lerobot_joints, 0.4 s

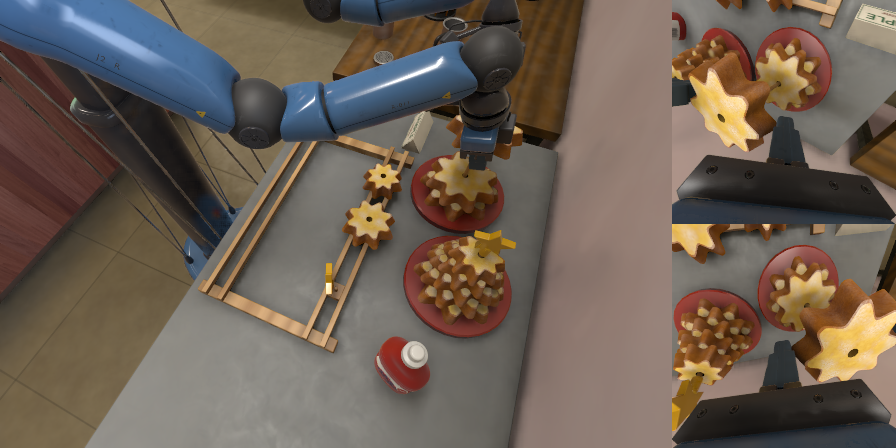R joints -19 40 69 1 -93 23, 680 -5 213, 25 11 -96, 6 99 13, 0. L joints 1 37 72 23 -96 3, 688 146 211, 22 -38 -90, 5 93 -38, 0. Torso joints 828. Base. Camera 554 -456 712, -16 45 -88, 96 28 -3
{"right_j1.pos": -18.9, "right_j2.pos": 40.1, "right_j3.pos": 69.0, "right_j4.pos": 1.4, "right_j5.pos": -93.5, "right_j6.pos": 23.3, "right_grip.pos": 0, "left_j1.pos": 1.4, "left_j2.pos": 36.7, "left_j3.pos": 72.3, "left_j4.pos": 22.6, "left_j5.pos": -95.6, "left_j6.pos": 2.9, "left_grip.pos": 0, "t1.pos": 828.5, "forward.pos": 0.0, "left.pos": 0.0, "turn_left.pos": 0.0}

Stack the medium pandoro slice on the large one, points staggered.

{"right_j1.pos": -18.8, "right_j2.pos": 40.9, "right_j3.pos": 67.6, "right_j4.pos": 1.6, "right_j5.pos": -92.8, "right_j6.pos": 23.8, "right_grip.pos": 0, "left_j1.pos": 1.2, "left_j2.pos": 38.1, "left_j3.pos": 69.9, "left_j4.pos": 22.6, "left_j5.pos": -94.9, "left_j6.pos": 2.3, "left_grip.pos": 0, "t1.pos": 828.5, "forward.pos": 0.0, "left.pos": 0.2, "turn_left.pos": 0.0}
